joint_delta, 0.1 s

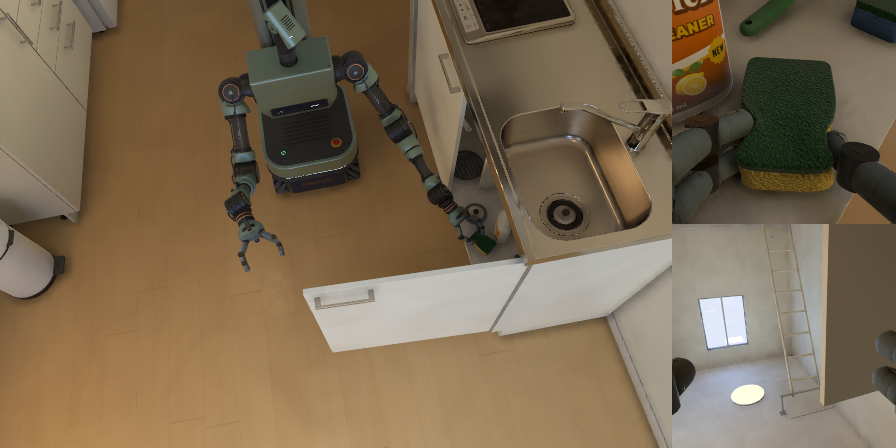R joints 43 4 90 28 -47 -108, 785 -191 479, 95 30 -1, -30 95 -1, 105, tips 0 -62 146, 12 61 146, -12 61 147. L joints 24 26 46 -26 -20 147, 661 609 28, 71 52 -47, 59 -81 0, 39, tips 0 29 146, 12 -26 147, -12 -28 147. Torso joints 62. Camera 1495 103 2041, -45 -2 -89, 16 98 -11

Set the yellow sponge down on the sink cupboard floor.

R500500500500500500499t500500500i500500501m500500500 L485510548547470462485t500493498i500505499m500506498
